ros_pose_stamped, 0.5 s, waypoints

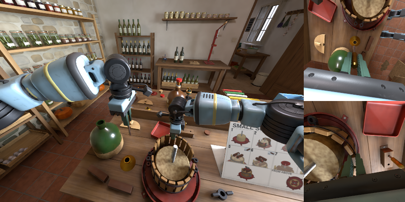R 524 -118 155, 0 -2 -100, 98 -18 1, 9. L 459 98 341, 0 0 -100, -98 19 0, 15. Base. Camera 169 0 635, 83 0 -57, 0 -100 0
right_pose: {position: {x: 0.5238, y: -0.1185, z: 0.1553}, orientation: {x: 0.769, y: 0.639, z: -0.004, w: 0.009}}
right_gripper: {position: 0.0086}
left_pose: {position: {x: 0.4590, y: 0.0977, z: 0.3413}, orientation: {x: -0.637, y: 0.771, z: -0.001, w: 0.000}}
left_gripper: {position: 0.0152}
base: {forward: 0.0000, left: 0.0000, turn_left: 0.000}

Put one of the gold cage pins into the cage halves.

right_pose: {position: {x: 0.4991, y: -0.1126, z: 0.1542}, orientation: {x: 0.769, y: 0.639, z: -0.006, w: 0.007}}
right_gripper: {position: 0.0004}
left_pose: {position: {x: 0.4590, y: 0.0977, z: 0.3415}, orientation: {x: -0.637, y: 0.771, z: -0.002, w: 0.001}}
left_gripper: {position: 0.0000}
base: {forward: 0.0000, left: -0.0002, turn_left: 0.000}
